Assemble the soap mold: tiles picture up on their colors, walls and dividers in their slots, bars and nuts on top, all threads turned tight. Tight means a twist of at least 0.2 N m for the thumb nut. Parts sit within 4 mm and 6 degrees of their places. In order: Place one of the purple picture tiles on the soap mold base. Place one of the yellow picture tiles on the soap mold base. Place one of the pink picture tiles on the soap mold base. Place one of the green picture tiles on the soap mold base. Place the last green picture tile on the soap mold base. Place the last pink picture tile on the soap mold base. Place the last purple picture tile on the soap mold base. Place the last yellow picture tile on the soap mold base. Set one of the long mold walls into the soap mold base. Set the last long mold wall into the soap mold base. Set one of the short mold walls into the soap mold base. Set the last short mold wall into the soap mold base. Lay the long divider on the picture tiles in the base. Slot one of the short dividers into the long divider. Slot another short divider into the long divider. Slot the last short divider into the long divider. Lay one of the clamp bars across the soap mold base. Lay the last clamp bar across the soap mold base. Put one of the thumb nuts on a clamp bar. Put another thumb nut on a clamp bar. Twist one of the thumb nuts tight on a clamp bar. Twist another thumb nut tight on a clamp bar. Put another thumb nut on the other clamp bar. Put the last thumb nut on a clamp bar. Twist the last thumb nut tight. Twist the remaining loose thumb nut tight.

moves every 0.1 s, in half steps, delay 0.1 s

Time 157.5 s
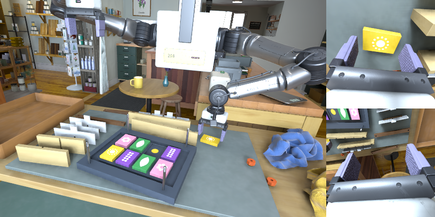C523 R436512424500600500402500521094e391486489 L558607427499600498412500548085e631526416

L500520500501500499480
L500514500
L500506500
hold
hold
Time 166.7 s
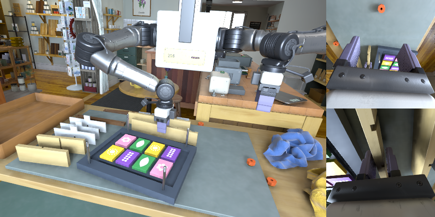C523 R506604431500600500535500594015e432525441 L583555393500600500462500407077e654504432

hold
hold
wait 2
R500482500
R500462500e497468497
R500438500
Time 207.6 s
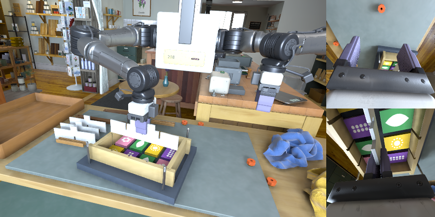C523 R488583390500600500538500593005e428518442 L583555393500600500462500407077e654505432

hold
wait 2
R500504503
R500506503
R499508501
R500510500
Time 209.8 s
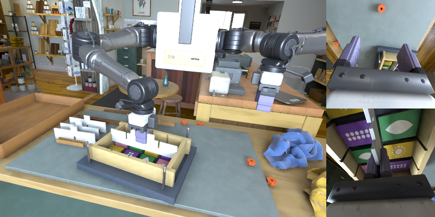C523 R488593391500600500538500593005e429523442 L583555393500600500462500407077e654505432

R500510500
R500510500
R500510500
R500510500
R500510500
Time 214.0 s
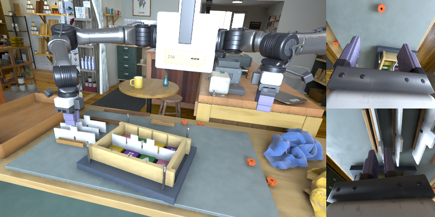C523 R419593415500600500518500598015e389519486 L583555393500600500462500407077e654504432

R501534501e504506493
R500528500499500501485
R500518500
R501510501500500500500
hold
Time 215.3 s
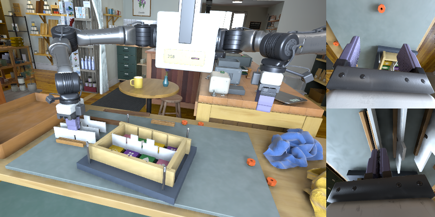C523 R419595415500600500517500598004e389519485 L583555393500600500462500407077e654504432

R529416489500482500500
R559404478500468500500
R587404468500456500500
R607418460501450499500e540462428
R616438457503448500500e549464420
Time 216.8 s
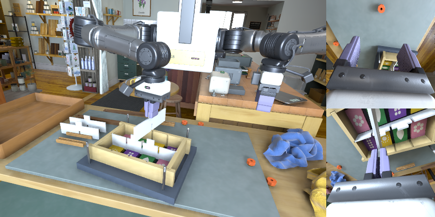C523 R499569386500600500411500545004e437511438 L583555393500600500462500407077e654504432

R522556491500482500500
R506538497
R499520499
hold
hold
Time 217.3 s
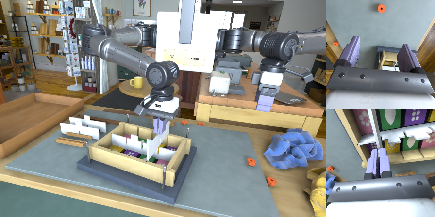C523 R502578385500600500407500538004e441516436 L583555393500600500462500407077e654504432

hold
hold
hold
R497500500
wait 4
R501502501
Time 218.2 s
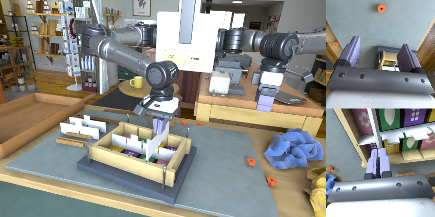C523 R502578385500600500407500538004e441516436 L583555393500600500462500407077e654504432

R501506501
R501508501
R500510500
R500510500
R500510500
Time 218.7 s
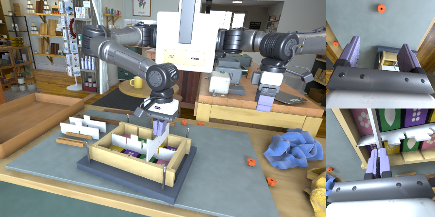C523 R502581385500600500407500538004e441517436 L583555393500600500462500407077e654504432

R500510500
R500510500
R500510500
R500510500
R500508500
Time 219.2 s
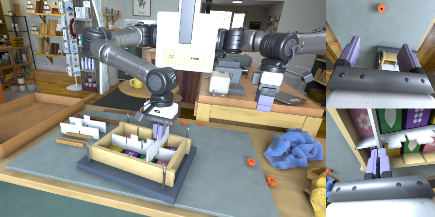C523 R502584385500600500407500538004e441519436 L583555393500600500462500407077e654504432

R500508500
R500510500
R500510500
R500510500
R500510500
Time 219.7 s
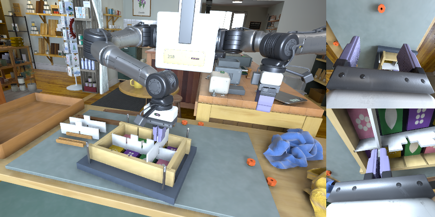C523 R502586385500600500407500538004e442520436 L583555393500600500462500407077e654504432

R500510500
R500510500
R500510500
R500510500
R500510500
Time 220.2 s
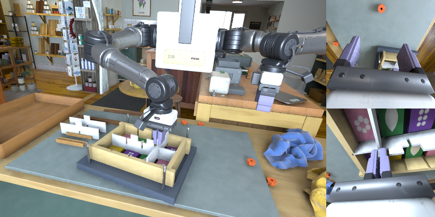C523 R502589385500600500407500538004e442522436 L583555393500600500462500407077e654504432

R500510500
R500510500
R500510500
R500510500
R500510500500500500510
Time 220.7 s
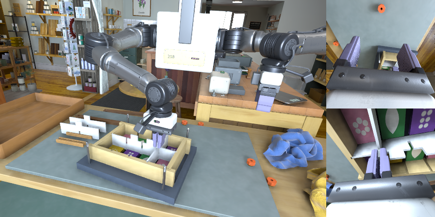C523 R502592385500600500407500538004e442524436 L583555393500600500462500407077e654504432

R500506500500500500506
hold
R500500500
hold
hold
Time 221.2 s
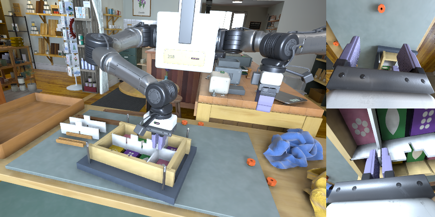C523 R502593385500600500407500538009e442524436 L583555393500600500462500407077e654504432

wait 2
R500482500
R500464500
R493450502500504500500
R483448509500508500506
R460466520500518500500
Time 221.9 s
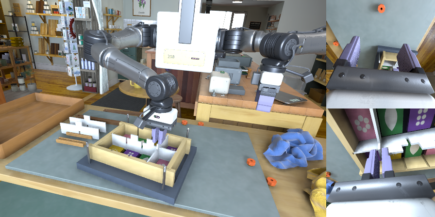C523 R501584385500600500408500540009e439518437 L583555393500600500462500407077e654504432

R436490531500530500500
R415504541500540500500
R404508548500548500500e410488553
R396508551500550500500
R396506551503550500500
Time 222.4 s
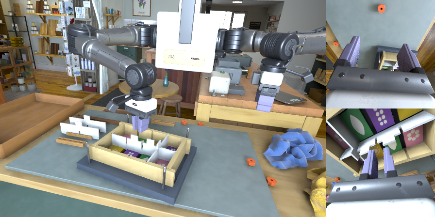C523 R480583396500600499427501569015e417516449 L583556393500600500462500407077e655505432

R399506551503550500500
R397508552500550500500
R396508551500550500500
R396508551501550501500
R397506549501550501500e442498586
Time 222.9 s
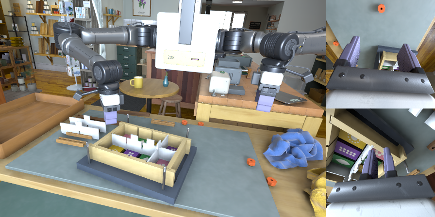C523 R452584410500600500468500595015e397516471 L583555393500600500462500407077e655505432

R399506551500548500500e449492584
R400506549500548500500
R407508547500546500500
R425508537500536500500
R446518526501526501500
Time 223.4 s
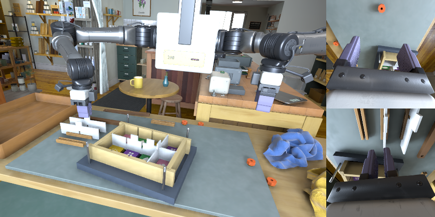C523 R425586423500600500512500599015e386516493 L583555393500600500462500407077e655505432

R469524513501514501500
R487526505500506500500
R497518500
hold
hold
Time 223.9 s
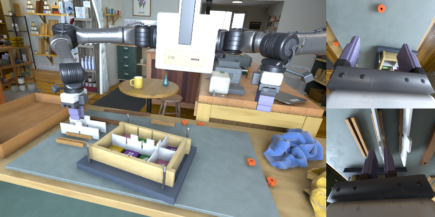C523 R419591426500600500522500598015e385518495 L583555393500600500462500407077e654505432

hold
hold
hold
R503500500
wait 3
R500516500
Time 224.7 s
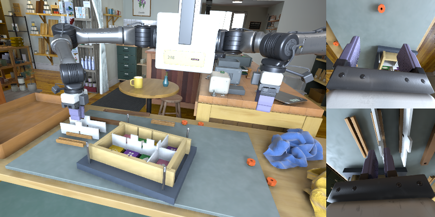C523 R419591426500600500522500598015e385518495 L583555393500600500462500407077e654505432

R500530503
R500534503500498500500
R500528500500498500485
R500518500
R500508500
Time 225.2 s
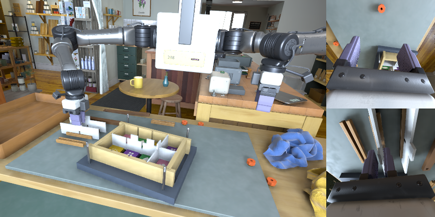C523 R419598426500600500521500598015e386521493 L583555393500600500462500407077e654505432

R500504500
hold
hold
hold
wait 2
R500482500
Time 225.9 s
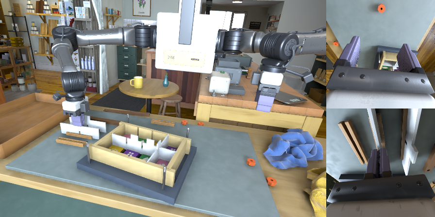C523 R419599426500600500521500598004e386521493 L583555393500600500462500407077e654505432

R503462500
R510434495500492500500
R522416488500480500500
R544412476500466500500
R568422465500454500500e518466448 Le500502500
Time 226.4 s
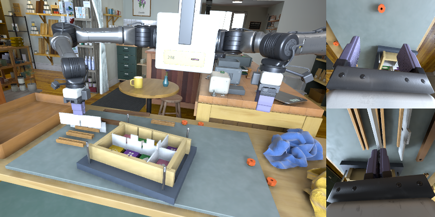C523 R425581423500600500506500600004e386515492 L583556393500600500462500407077e655505432

R586444454500450500500e531472425
R596464450500448500500e541482415
R600476448500448500500e548486413
R601478449500448500500
R600476448500448500500
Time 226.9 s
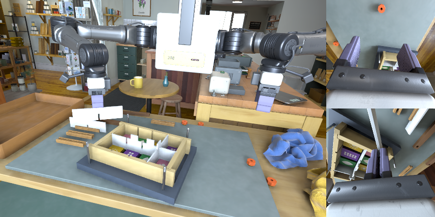C523 R451570410500600500458500591004e397510470 L583556393500600500462500407077e655506432

R601476447500448500500
R600478448500448500500
R599480449499448499500
R593496453499450499500e577494435
R585516456500450500500e576506442
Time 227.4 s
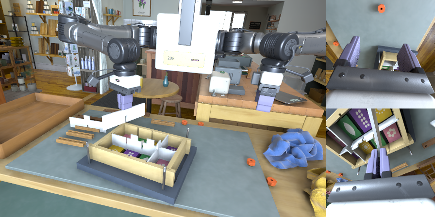C523 R478566396500600500420500560004e417508449 L583555393500600500462500407077e654506432

R562540468500458500500e558524458 Le500492500
R540558480500468500500
R519554491499482499500
R506540497
R497518500
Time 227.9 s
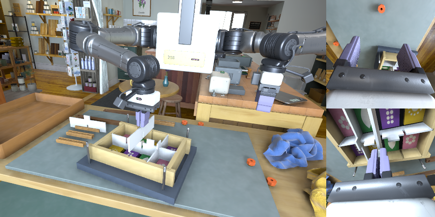C523 R488578391500600500407500538004e427515443 L583556393500600500462500407077e654505432

hold
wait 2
R500500500
R501504501
R501508501
R500508500
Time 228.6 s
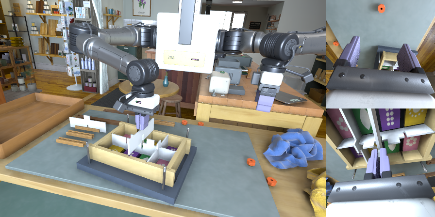C523 R488579391500600500407500538004e427516443 L583555393500600500462500407077e654505432

R500508500
R500510500
R500510500
R500510500
R500510500
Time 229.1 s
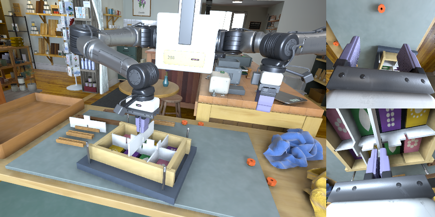C523 R488582391500600500407500538004e427517443 L583555393500600500462500407077e654505432

R500510500
R500510500
R500510500
R500510500
R500510500
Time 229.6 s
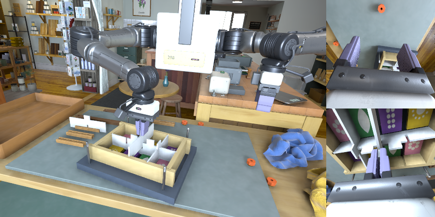C523 R488585391500600500407500538004e428519442 L583555393500600500462500407077e654505432

R500510500
R500510500
R500510500
R500510500
R500510500
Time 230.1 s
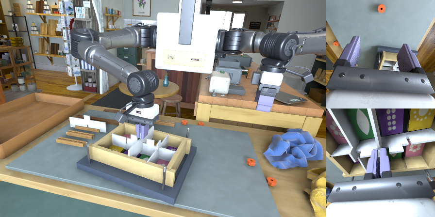C523 R488588391500600500407500538004e428521442 L583555393500600500462500407077e654505432

R500510500
R500510500
R500510500
R500510500
R500510500
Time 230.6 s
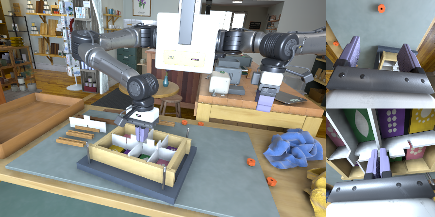C523 R488591391500600500407500538004e428522442 L583555393500600500462500407077e654505432

R500510500
R500510500
R500506500500500500510
R500502500500500500506
hold
